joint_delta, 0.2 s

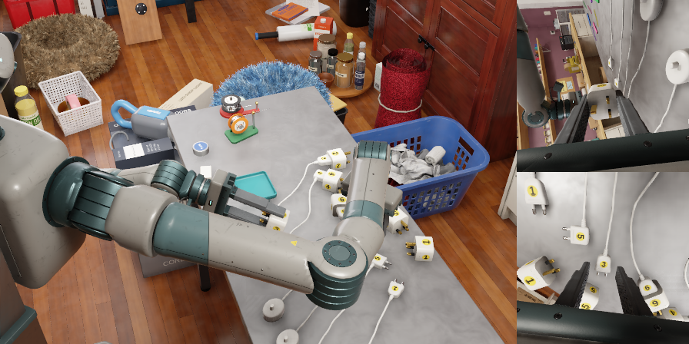R joints 39 83 -42 98 80 -80 23, 520 -625 45, 17 -2 -99, 16 99 1, 47. L joints 41 -15 -76 105 17 -52 113, 371 -445 136, 20 -94 -29, -5 28 -96, 44. Torso joints 641. Camera -546 -887 1151, 67 35 -65, 45 -89 -2

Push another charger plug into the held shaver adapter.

R498501499501498504502500 L500500500500500500500488
